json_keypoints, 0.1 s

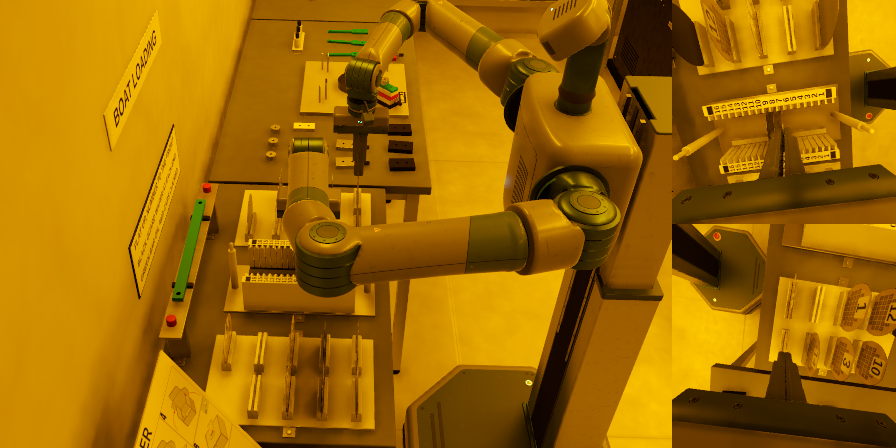R 436 -312 115, 0 0 -100, 100 0 0, 0. L 542 -2 104, 0 0 -100, -100 0 0, 4. Base. Camera 476 1219 1191, 1 -77 -63, -100 -2 2
{"right": {"points": [435.6, -312.7, 235.0, 425.8, -312.4, 115.0, 445.8, -312.4, 115.0]}, "left": {"points": [542.2, -2.3, 223.9, 529.9, -1.9, 104.0, 553.9, -1.9, 103.9]}, "base": [0.0, 0.0, 0.000]}

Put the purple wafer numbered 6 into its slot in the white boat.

{"right": {"points": [436.9, -308.1, 282.9, 426.9, -308.0, 162.9, 446.9, -307.9, 162.9]}, "left": {"points": [541.3, -1.2, 245.1, 527.9, -1.1, 125.1, 554.9, -1.0, 125.1]}, "base": [0.0, -0.1, 0.000]}
